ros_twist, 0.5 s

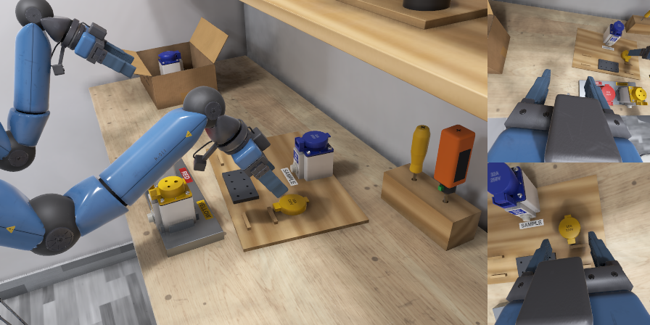R 740 -103 94, 55 -7 -84, -14 -99 0, 74. L 545 279 261, 76 -10 -65, -14 -99 0, 68. Base. Camera 423 -783 614, 30 79 -54, 92 -39 -7

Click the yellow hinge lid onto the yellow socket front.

right_twist: {linear: {x: 0.078, y: -0.017, z: -0.027}, angular: {x: 0.00, y: 0.08, z: -0.03}}
right_gripper: {position: 0.073}
left_twist: {linear: {x: 0.000, y: 0.000, z: 0.000}, angular: {x: 0.00, y: 0.00, z: 0.00}}
left_gripper: {position: 0.068}
cmd_vel: {linear: {x: 0.000, y: 0.000}, angular: {z: 0.000}}
